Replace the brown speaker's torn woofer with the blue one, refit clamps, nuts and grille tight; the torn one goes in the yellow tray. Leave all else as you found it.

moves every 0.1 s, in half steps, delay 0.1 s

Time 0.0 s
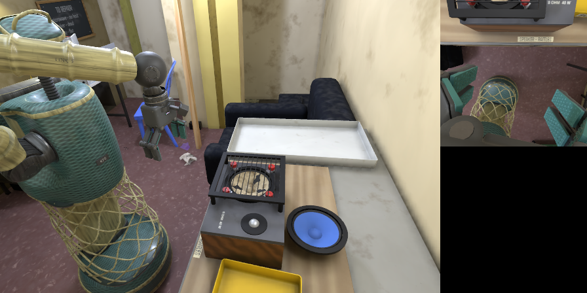C534 R454600402500600500452500412112e344514362

hold
R500496500
R500488500e500488500
R500476500e500476500
R500466502e500464500
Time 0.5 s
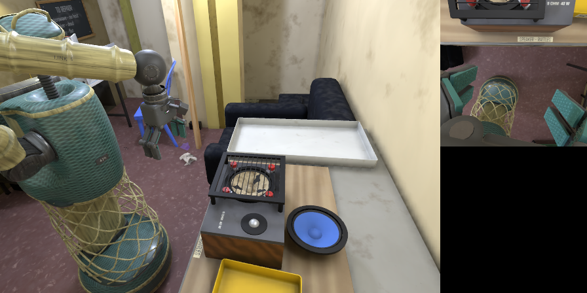C534 R454598402500600500452500412112e343514362

R500458502e500460500
R500448500e498456502
R500450500e498456502
R500456502e500458500
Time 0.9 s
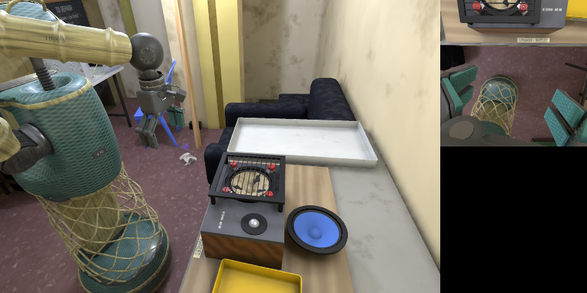C534 R454588402500600500452500412112e343505362

R500458502e500458500
R500460500e500458500
R500456500e500458500
R500456500e500458500
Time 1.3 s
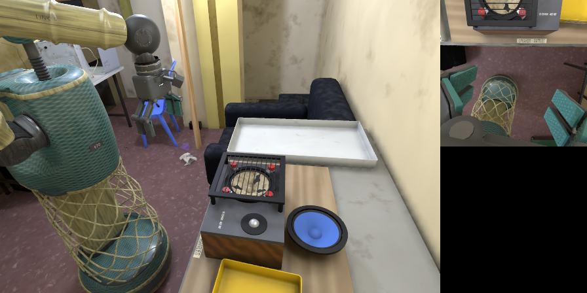C534 R454579402500600500452500412112e343496362

R500460500e500458500
R500460502e500458500
R500460502e500458500
R500458500e500458500
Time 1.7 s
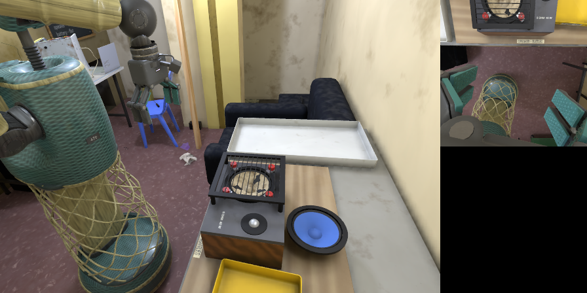C534 R454570402500600500452500412112e343487362

R500458500e500458500
R500456500e500458500
R500458502e500458500
R500460502e500458500
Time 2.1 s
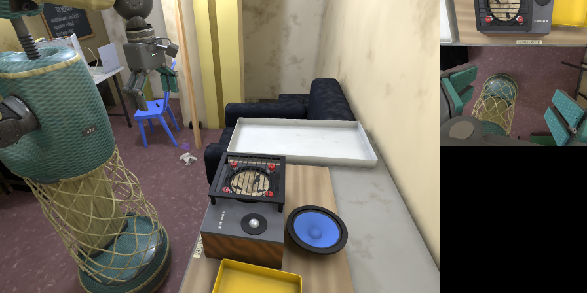C534 R454561402500600500452500412112e343478362

R500460500e502458500
R500464500e502460498
R500476500e504468498
R500488500e502482498
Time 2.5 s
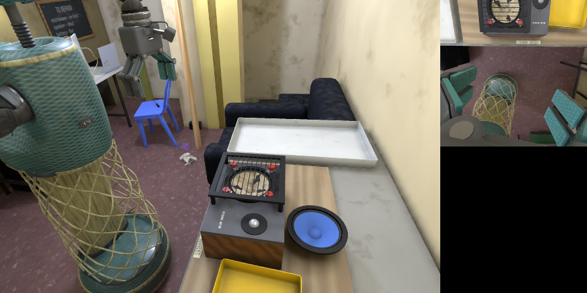C534 R453553402500600500452500412112e343469362

hold
hold
R500498502
hold
hold
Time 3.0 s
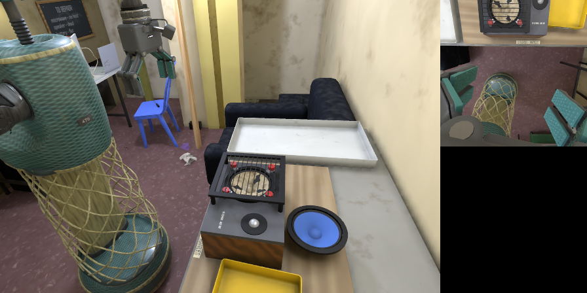C534 R453552402500600500452500412112e344466362

B505500504
B517500514
B531501527
R514506499 B543501537
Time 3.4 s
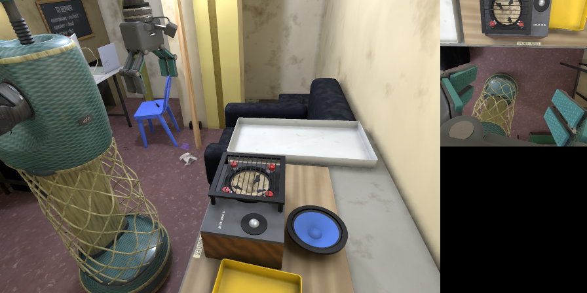C534 R456551404501600500454500411112e348466361

B550502543
B550502543
B545502538
B535501529
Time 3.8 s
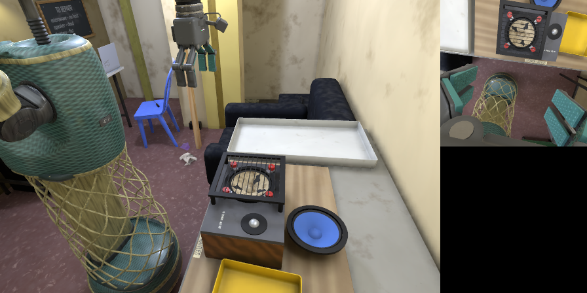C534 R486553412500600500465500406112e382466357

B520500516
R492496499
hold
hold
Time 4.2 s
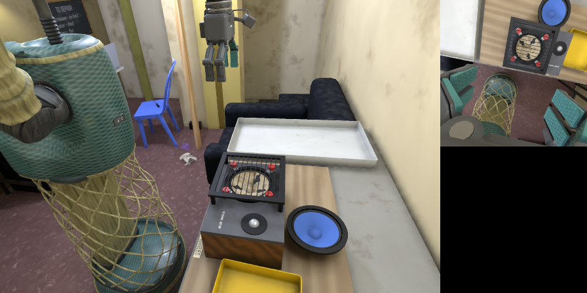C534 R498553417500600500470500405112e397466357

hold
hold
hold
hold
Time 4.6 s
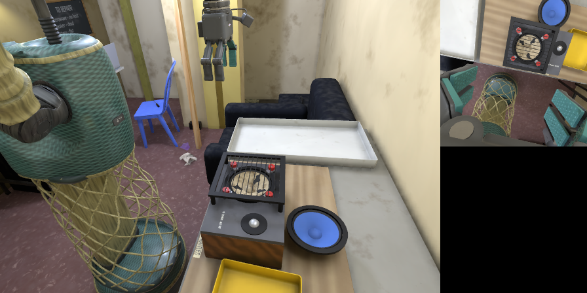C534 R498552417500600500470500404112e397466356

hold
hold
hold
hold
